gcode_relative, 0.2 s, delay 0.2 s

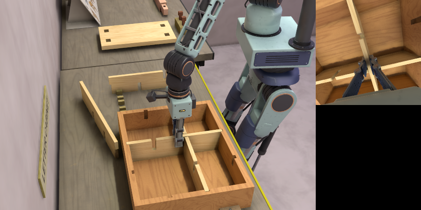R 376 417 73, 0 1 -100, 16 -99 -1, 11. Base. Camera 462 1353 920, -2 -80 -60, -100 3 -1

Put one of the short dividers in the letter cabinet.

G91 G1 X0.3 Y0.5 Z3.1 A0.1 B0.1 C0.0 S44.4
